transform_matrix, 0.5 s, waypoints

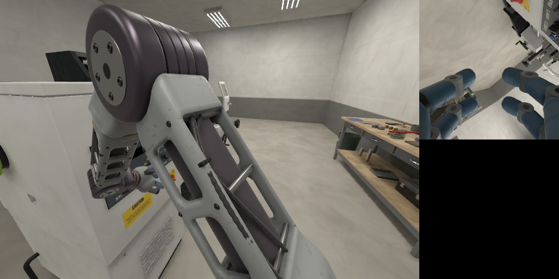R 828 83 1134, 56 -64 -53, 79 22 57, 28, tips 18 -22 146, 18 22 146, -18 22 146, -18 -21 146. Base. Head -27 21. Camera 239 147 1522, 83 -43 -35, -46 -89 0
matrix: 0.243 0.793 0.558 0.828 0.736 0.224 -0.639 0.083 -0.632 0.566 -0.529 1.134; gripper: 0.028; thumb: 0.018 -0.022 0.146; index: 0.018 0.022 0.146; middle: -0.018 0.022 0.146; ring: -0.018 -0.021 0.146
base: 0.000 0.000 0.000
head: -0.474 0.358

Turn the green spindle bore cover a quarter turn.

matrix: 0.243 0.793 0.559 0.827 0.736 0.224 -0.639 0.082 -0.632 0.566 -0.529 1.134
base: -0.040 -0.035 0.283
head: -0.471 0.359
